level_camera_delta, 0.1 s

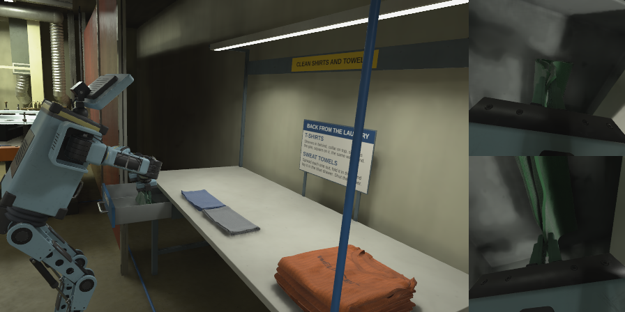R -471 662 1806, 10 99 6, 88 -11 46, 7. L -572 661 1996, 10 99 5, 88 -11 46, 8. Base. Camera 1404, 1 20 98, 100 -6 0

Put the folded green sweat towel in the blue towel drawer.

R485514491501500498497 L485514491501500497499
